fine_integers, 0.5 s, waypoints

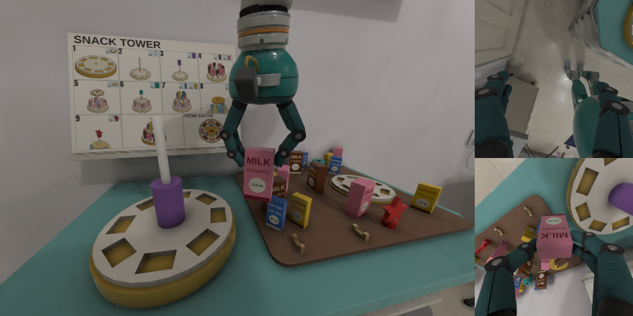R 369 -229 184, 13 -16 -98, 78 62 0, 42, tips 0 -29 145, 12 30 147, -12 30 146. L 312 325 322, 0 0 -100, 0 -100 0, 126, tips 0 75 145, 12 -74 147, -12 -74 147. Base. Head -35 18. Camera 184 -53 262, 78 -54 -31, -57 -82 0
36894,-22909,18377,12815,26527,-1337,4177,0,-2867,14504,1151,3030,14665,-1152,3011,14640,31206,32519,32218,-31413,-35,-29,12610,0,7514,14544,1152,-7406,14654,-1151,-7406,14654,0,0,0,-6070,3138

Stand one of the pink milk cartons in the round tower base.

38997,-8864,14800,7545,27990,-936,2680,0,-1439,14049,1151,1828,14401,-1152,1785,14361,31201,32529,32232,-31426,-36,-38,12610,0,7514,14544,1151,-7407,14654,-1152,-7407,14654,-8,0,1,-6048,3139
